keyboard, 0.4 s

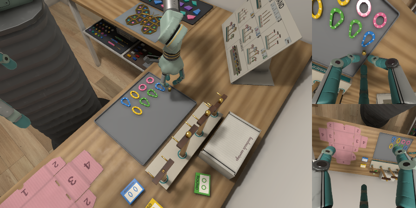R -290 254 168, 0 100 0, 87 0 50, 142, tips 0 -82 147, 71 41 147, -71 41 147. L 37 618 482, 0 100 1, -36 -1 93, 21, tips 0 19 146, 16 -10 146, -16 -10 146. Base. Camera 690, -3 86 52, 100 3 0

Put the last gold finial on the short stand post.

L> f1
